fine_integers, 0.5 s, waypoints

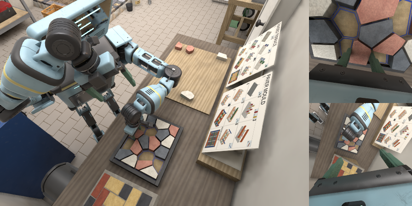R 471 12 495, 19 31 -93, 39 85 36, 110. L 444 56 56, 1 0 -100, 41 -91 0, 53. Base. Camera 819 -101 927, -44 34 -83, 62 78 -1
47142,1198,49518,6441,28996,5302,11000,44368,5646,5635,30720,6516,92,5341,0,0,0

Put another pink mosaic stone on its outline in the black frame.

47095,1181,49541,6441,28995,5309,11000,44400,5640,5515,30720,6513,99,6841,0,-6,1
